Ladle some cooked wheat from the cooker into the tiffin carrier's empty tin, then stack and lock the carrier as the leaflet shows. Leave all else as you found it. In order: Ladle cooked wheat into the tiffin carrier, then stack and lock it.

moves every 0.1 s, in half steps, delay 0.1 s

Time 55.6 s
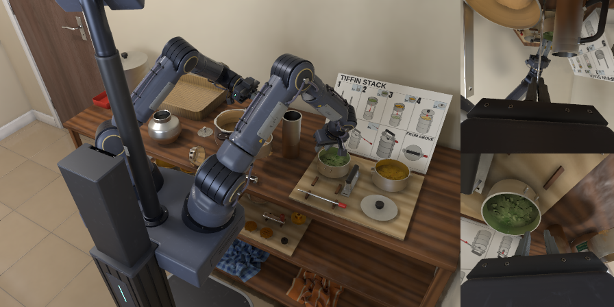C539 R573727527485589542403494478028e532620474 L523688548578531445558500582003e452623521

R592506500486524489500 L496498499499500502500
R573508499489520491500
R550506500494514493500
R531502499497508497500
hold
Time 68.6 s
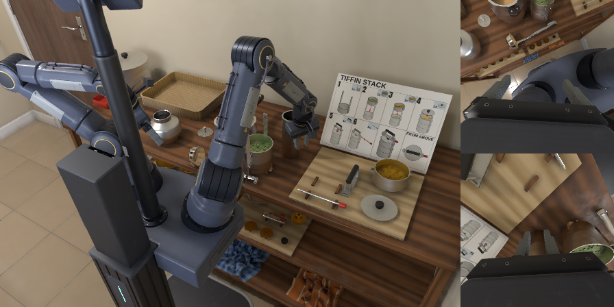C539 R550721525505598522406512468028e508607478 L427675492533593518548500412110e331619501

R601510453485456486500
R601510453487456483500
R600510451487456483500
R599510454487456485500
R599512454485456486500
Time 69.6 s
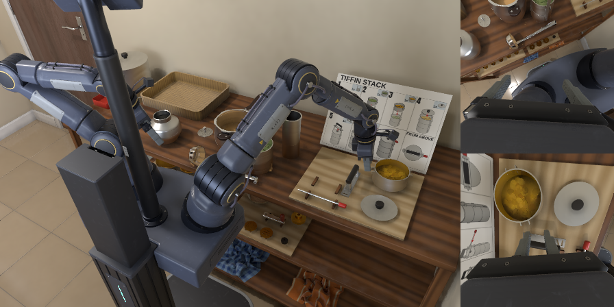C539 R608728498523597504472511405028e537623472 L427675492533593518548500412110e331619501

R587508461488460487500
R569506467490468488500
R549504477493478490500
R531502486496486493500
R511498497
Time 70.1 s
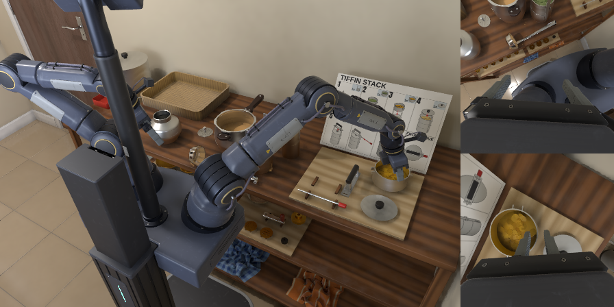C539 R629730489532595503504502400028e548633466 L427675492533593518548500412110e331619501

hold
R498496499
hold
hold
hold
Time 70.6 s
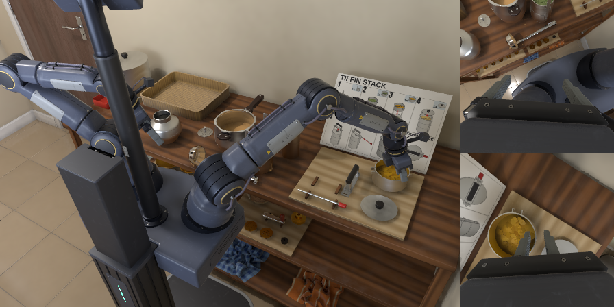C539 R632730488534594503508500400028e548634465 L427675492533593518548500412110e332619501

R498498501
R496498501
hold
hold
hold
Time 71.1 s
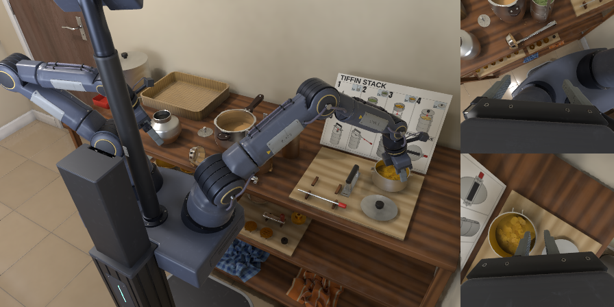C539 R632731488534594503508500400028e548634465 L427675492533593518548500412110e332619501

R498506501
R498518501
R498532501
R496540501
R497534503500498500500
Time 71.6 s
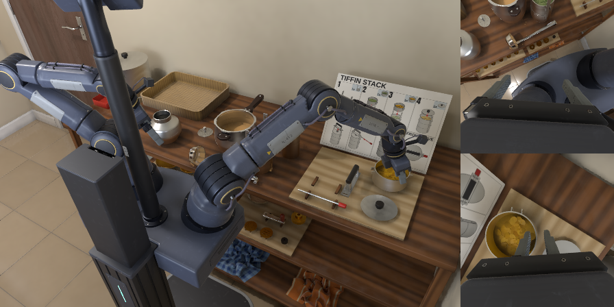C539 R632735488534594503508500400028e549636466 L427675492533593518548500412110e332619501

R496522501
R498510499
R498502499
hold
R498498499499500498472
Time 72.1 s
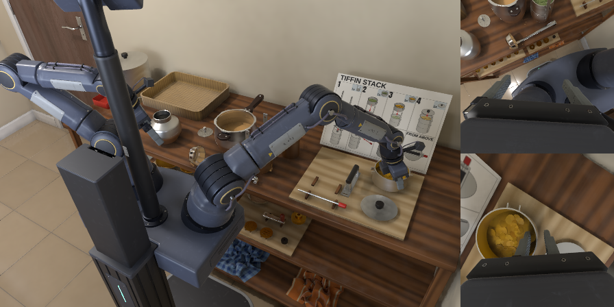C539 R631741489534594503509500400028e551640467 L427675492533593518548500412110e332619501

hold
hold
hold
hold
hold
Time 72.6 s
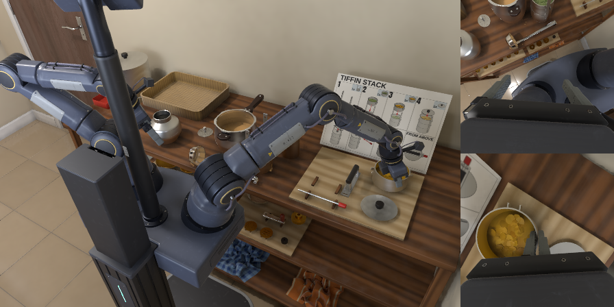C539 R631741489534594503509500400004e550639467 L427675492533593518548500412110e332619501

hold
hold
R500486500
R498472499
R490450503502498499500
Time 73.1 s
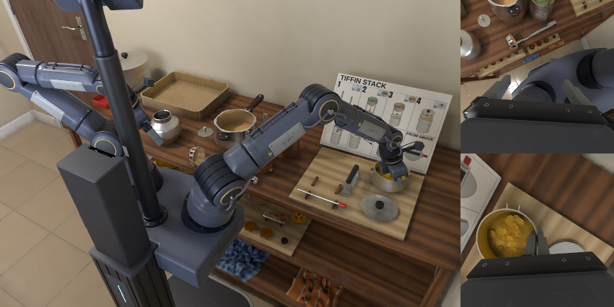C539 R631740489534594503509499400003e550639467 L427675492533593518548500412110e332619501

R479432506502494499500
R457422517500486500500
R439420525500478500500
R427422528501474502500
R426424526501474502500
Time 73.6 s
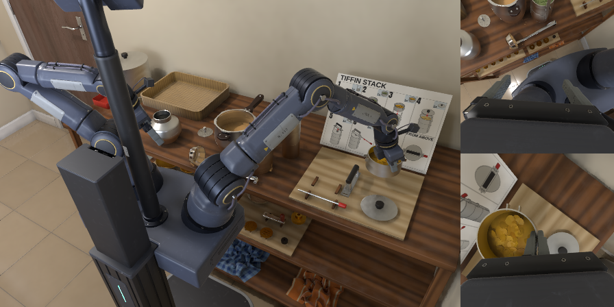C539 R623723492534594507519500402003e542624464 L427675492533593518548500412110e332619501

R427422528500474500500
R424420531500474500500
R423422529500474500500
R425426529501474502500
R421430530501474502500
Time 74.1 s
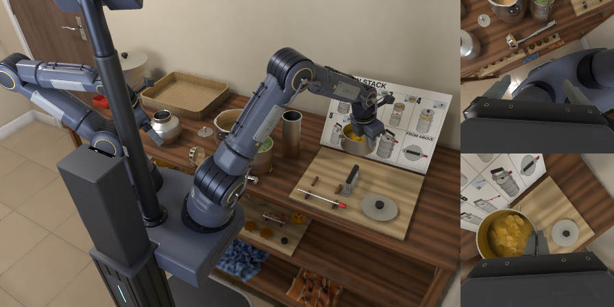C539 R603702501532594514543499410003e527607456 L427675492533593518548500412110e332619501

R418436533500474500500
R412444535500472500500
R408452536501472502500
R405460537502472501500
R401470538502472499500
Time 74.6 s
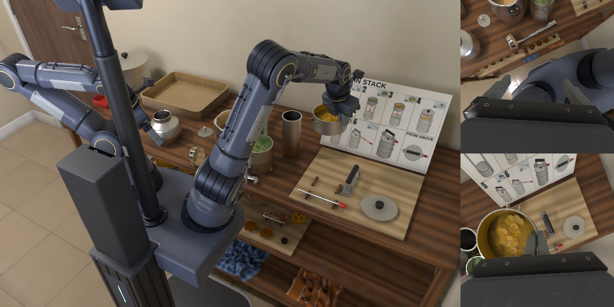C539 R580686511526594522565499424003e516598446 L427675492533593518548500412110e332619501

R399480539500472500500
R399488539501472502500
R397498539501472502500
R396506537500472500500
R396512537500472500500
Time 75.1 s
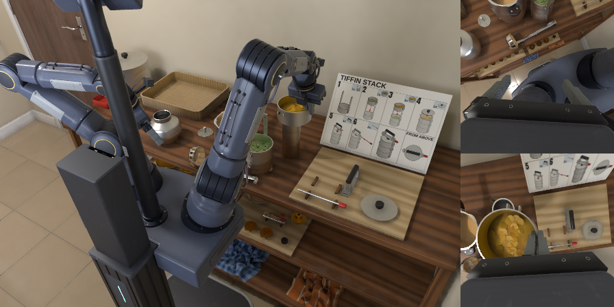C539 R553681522520594528583499444003e510595441 L427675492533593518548500412110e332619501

R400516536501474502500
R414516532501478502500
R425514529501480502500
R449510517501486502500
R467506510501492502500
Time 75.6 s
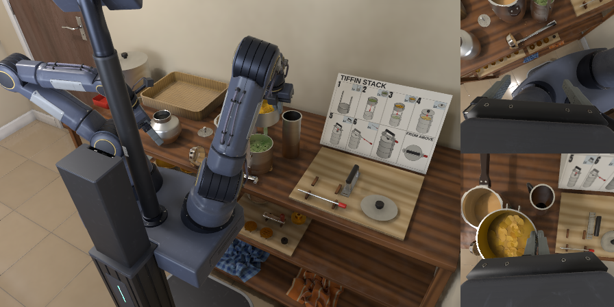C539 R528686532513594532593499464003e508594445 L426675492533593518548500412110e332619501

R484500503
R496498499
hold
hold
hold
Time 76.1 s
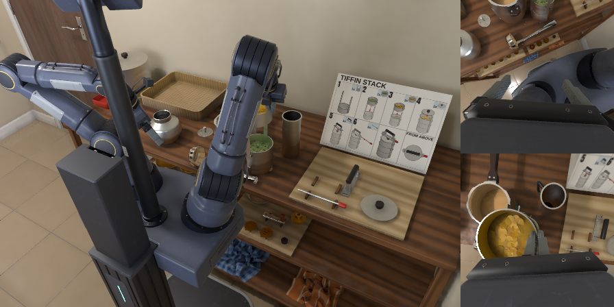C539 R523687534511594532595500468003e507594446 L426675492533593518548500412110e332619501

hold
hold
R501498498
hold
hold
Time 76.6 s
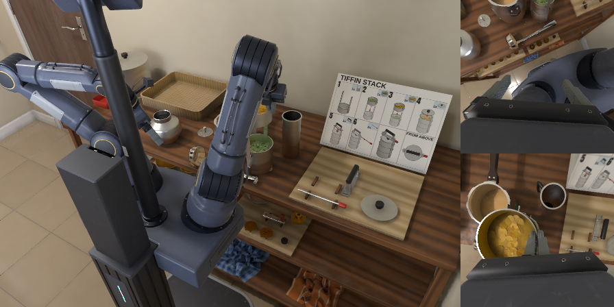C539 R524687534511594532595500468003e507594446 L426675492533593518548500412110e332619501

hold
R499500496
R499504496502502499500
R499512498
R499520498
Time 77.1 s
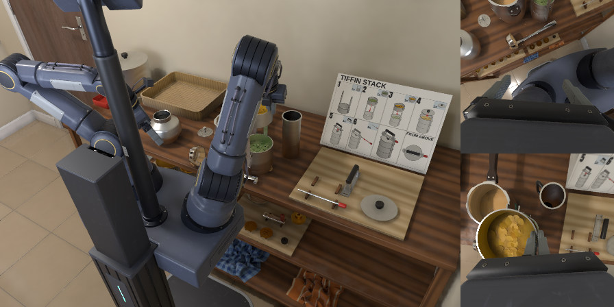C539 R524687534512594533594500467003e507594446 L426675492533593518548500412110e332619501

R499524498
R499528498
R499540498
R499552498
R499558498
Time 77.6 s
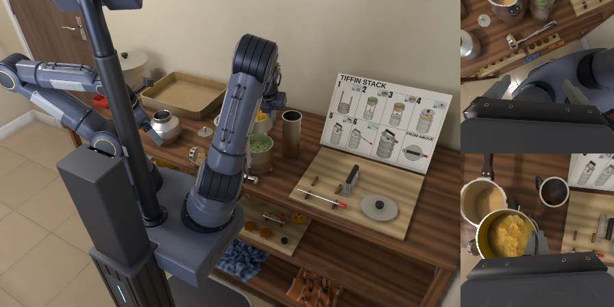C539 R524696534512594533594499467003e508595451 L426675492533593518548500412110e332619501

R499560498
R499558496501500502500
R499552496
R499538498
R499524498
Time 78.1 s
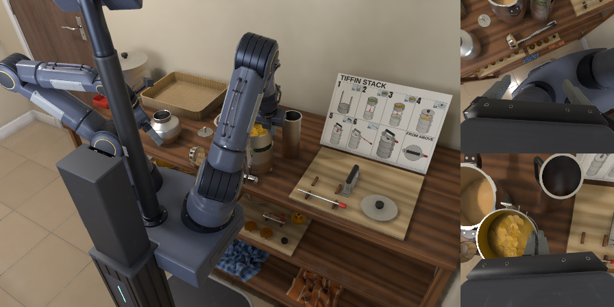C539 R524712534512594533594500466003e509599462 L426675492533593518548500412110e332619501

R499512498
R499506498500500500525
R499504498
hold
hold
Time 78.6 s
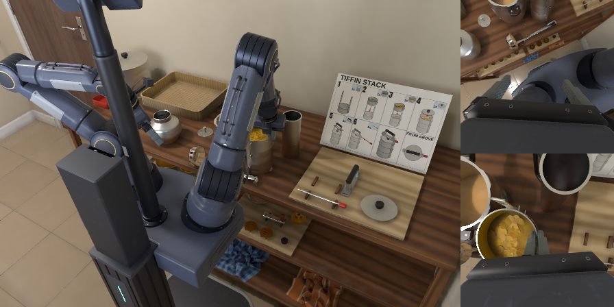C539 R524716534512594533594500466003e509600466 L426675492533593518548500412110e332619501

hold
hold
hold
hold
R499488498
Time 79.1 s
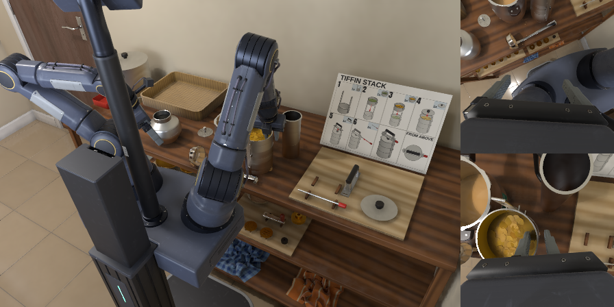C539 R524716534512594533594500466028e509600466 L426675492533593518548500412110e332619501

R501474496
R505458494500502500500
R513450488500502500524
R530458474500504500500
R549472462500508500500
